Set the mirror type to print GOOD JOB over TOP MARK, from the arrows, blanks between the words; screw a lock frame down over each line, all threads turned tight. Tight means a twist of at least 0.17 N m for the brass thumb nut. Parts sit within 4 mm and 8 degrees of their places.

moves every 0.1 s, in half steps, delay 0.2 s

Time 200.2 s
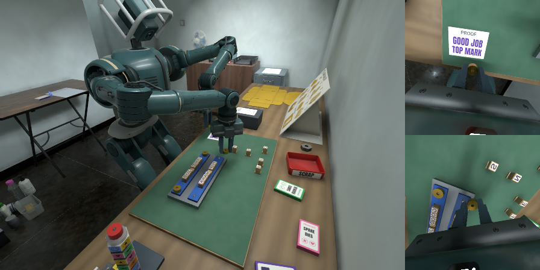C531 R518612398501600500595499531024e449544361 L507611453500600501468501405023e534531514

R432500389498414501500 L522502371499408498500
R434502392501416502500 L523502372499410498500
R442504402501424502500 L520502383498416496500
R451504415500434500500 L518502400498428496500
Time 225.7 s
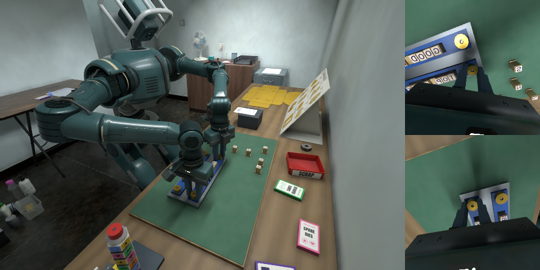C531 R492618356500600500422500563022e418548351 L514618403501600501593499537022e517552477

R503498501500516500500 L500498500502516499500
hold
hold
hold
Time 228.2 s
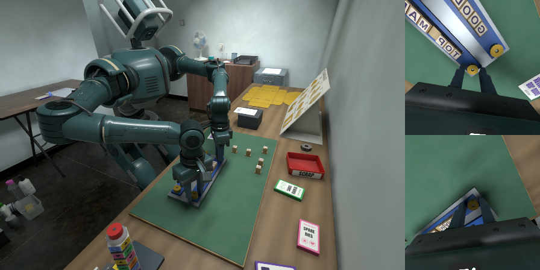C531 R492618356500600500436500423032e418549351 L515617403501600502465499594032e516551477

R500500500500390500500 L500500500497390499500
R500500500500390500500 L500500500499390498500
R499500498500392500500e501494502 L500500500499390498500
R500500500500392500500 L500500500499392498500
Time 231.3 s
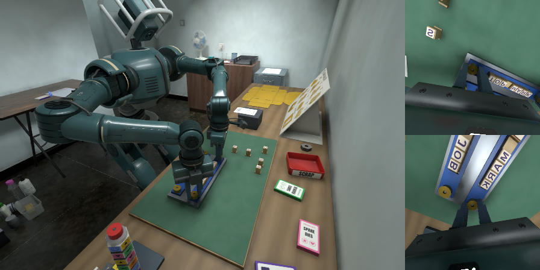C531 R492618356501600500600499509022e418549351 L515618403501600501458502409022e516549476

R503500501500608500500 L502504499503608501500
R503500501500608500500 L502504499503608501500
R503500501500608500500e501494502 L502504499501608502500
R503500501500606500500 L502504499501608502500
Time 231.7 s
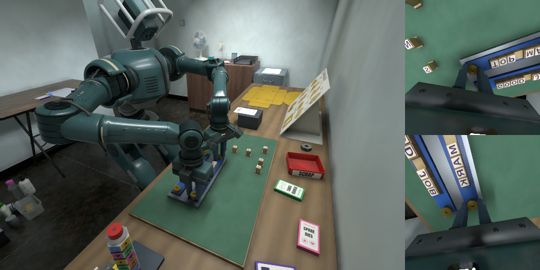C531 R492618356501600500575499434022e418549351 L515618403501600501405502469022e516550476

R503500501500606500500 L502504499501608502500
R503500501500608500500 L502504499501608502500
R503500501501608502500 L502504499503608501500
R503500501501606502500 L502502499503606501500
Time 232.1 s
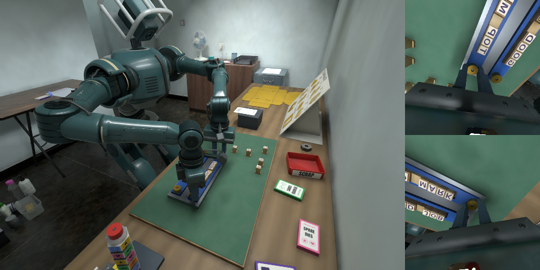C531 R492618356501600500505500400022e418549351 L514618403501600501412501547022e517550477

R503500501500594500500e501494502 L502502499501594502500
R503500501500576500500 L502502499501578502500
R503500501500544500500 L502502499501546502500
hold
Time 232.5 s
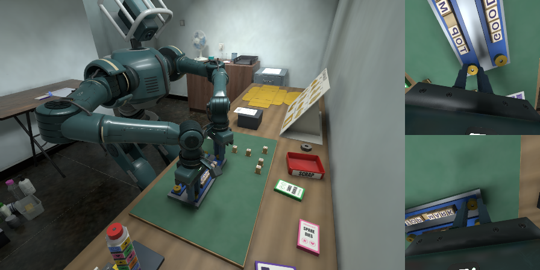C531 R492618356500600500440500420022e418549351 L514618403501600501463500593022e517551477

hold
R503500501500534500500 L502502499500518500500
R503500501500562500500 L502502499500532500500
R503500501500544500500 L502502499500522500500
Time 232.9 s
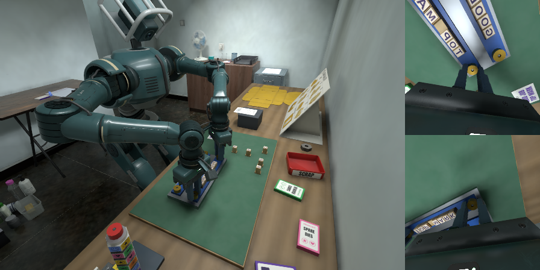C531 R492618356500600500428500431022e418549351 L514618403501600501473499596022e517551477

R503500501500516500500
hold
hold
R503500501500534500500
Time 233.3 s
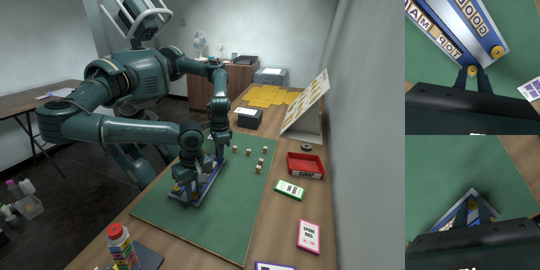C531 R492618356501600500415501447022e418549351 L514618403501600501482499598022e517551477

R503500501500562500500
R503500501500546500500
hold
hold
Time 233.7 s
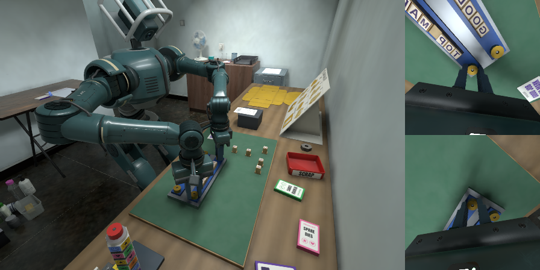C531 R492618356501600500404501473022e418549351 L514618403501600501482499598022e517551477

hold
R503500501500512500500
R503500501500522500500
R503500501500518500500
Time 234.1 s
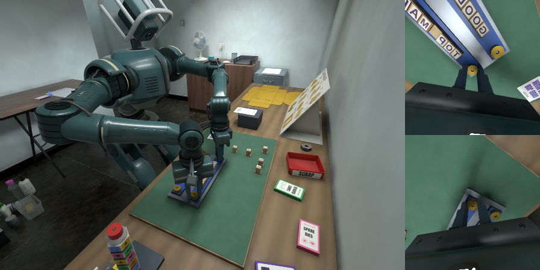C531 R492618356501600500403501477022e418549351 L514618403501600501482499598022e517551477

hold
hold
R503498501500502500510 L502502499500502500510
R503496501500502500509 L502498499500502500509
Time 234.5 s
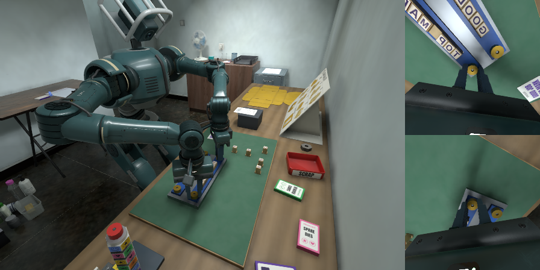C531 R492618356500600500401500483022e418549351 L514618403501600501482499598022e517551477

R500488500 L500490500
R495478498 L498478501
R487458498 L501460506
R478440498e472476499 L500440513
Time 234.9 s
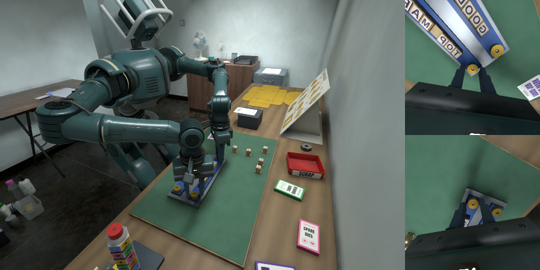C531 R492615356500600500401500484031e417549351 L515616403501600501483499599031e517550477

R466422495 L502420526
R458412493500498500519 L503412539500498500519
R459418495 L505418547499498503500
R463432495 L504432546499498503500
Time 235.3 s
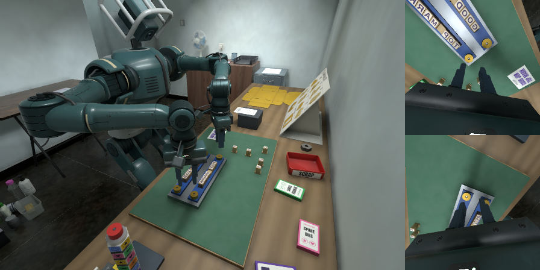C531 R485599355501600500401501484036e409544351 L515599409501600501482500598035e521541483

R473454496 L503454535
R485472497 L501474520
R493488499 L500488509
hold
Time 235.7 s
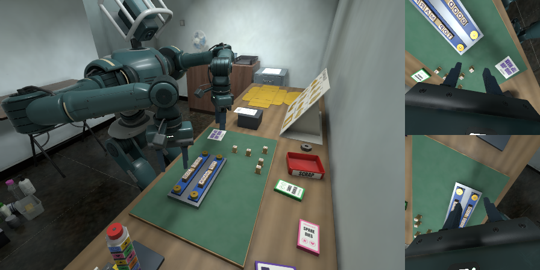C531 R479588354501600500401501484050e404542351 L516588416500600500481500598050e526535491

hold
hold
hold
hold
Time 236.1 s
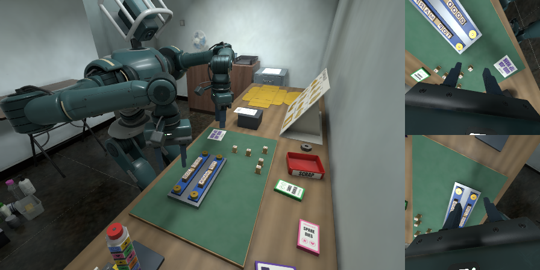C531 R479587354501600500401501484050e404542351 L516588416500600500481500598050e526534491

hold
hold
hold
hold
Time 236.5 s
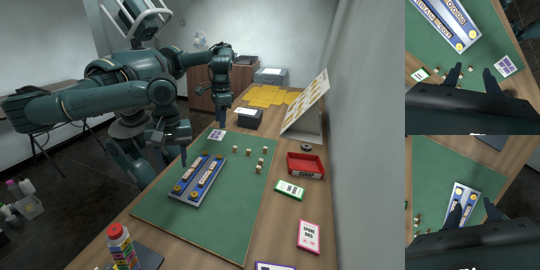C531 R479587354501600500401501484050e404542351 L516588416500600500481500598050e526535491

hold
hold
hold
hold
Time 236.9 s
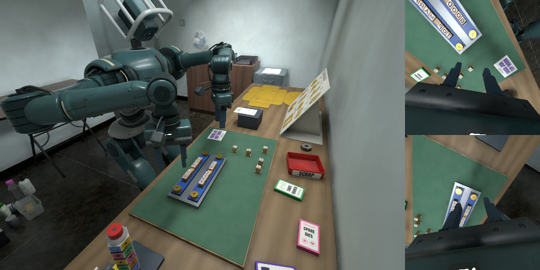C531 R479587354501600500401501484050e404542351 L516588416500600500481500598050e526535491

done
